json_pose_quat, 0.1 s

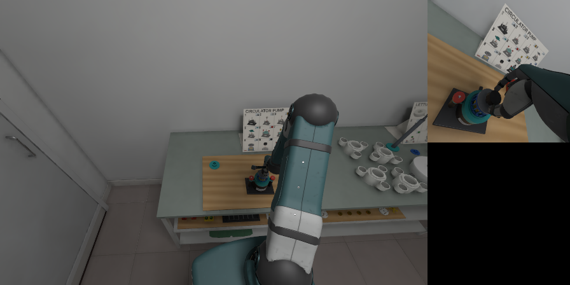R 506 -211 934, 1 0 -100, 89 -46 0, 20, tips 11 22 125, 20 71 125, 7 44 71. Camera 18 158 1739, 67 -12 -73, -18 -98 0
{"arm": {"position": [0.506, -0.211, 0.934], "rotation": [0.000, 0.855, 0.519, 0.003], "gripper": 0.020, "thumb": [0.011, 0.022, 0.125], "index": [0.020, 0.071, 0.125], "middle": [0.007, 0.044, 0.071]}}

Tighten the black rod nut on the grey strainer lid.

{"arm": {"gripper": 0.010, "thumb": [-0.004, 0.030, 0.125], "index": [0.035, 0.063, 0.125], "middle": [0.007, 0.044, 0.072]}}
